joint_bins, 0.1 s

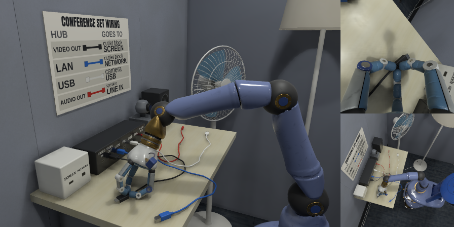R joints -20 15 -2 91 32 55 -6, 530 273 6, 20 52 -83, 95 9 28, 8, tips 0 -11 133, 11 7 133, -10 6 132. Torso joints 219. Base. Camera 156 792 441, 40 -87 -30, -91 -42 0

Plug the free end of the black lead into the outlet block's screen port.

128 128 128 126 127 130 129 0 128 128 128 128 128 128 128 128 128 128 128 128 128
